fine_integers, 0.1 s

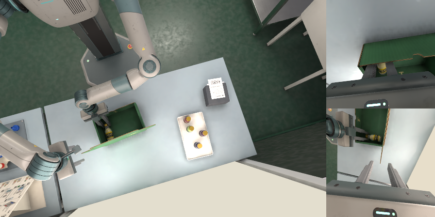R 739 -173 258, -5 0 -100, 100 3 -5, 50. L 617 -79 26, 42 1 -91, -3 100 0, 25. Base. Camera 798 202 1132, -14 5 -99, 34 94 0
73920,-17313,25831,-21618,-22269,570,5017,61730,-7938,2627,-359,27074,131,2541,0,0,0

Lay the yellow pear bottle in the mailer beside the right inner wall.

73939,-17301,25808,-21617,-22266,568,5017,61739,-7889,2649,-353,27078,148,3841,10,2,2
